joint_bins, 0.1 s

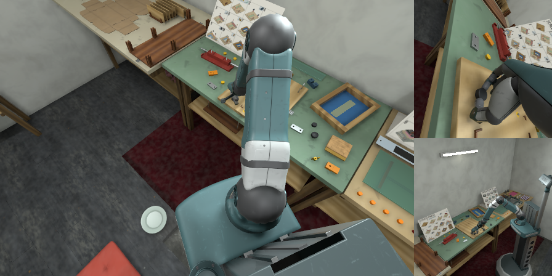R joints 23 47 108 -14 -18, 586 -220 1, -3 -20 -98, 99 -15 0, 12, tips 17 25 107, 18 60 107, 6 44 67. Torso joints 695. Base. Camera 2 150 766, 47 -18 -86, -35 -94 0

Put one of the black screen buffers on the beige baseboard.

128 129 128 128 128 26 128 128 128 128 128 128 128 128 128 128 128 128 128
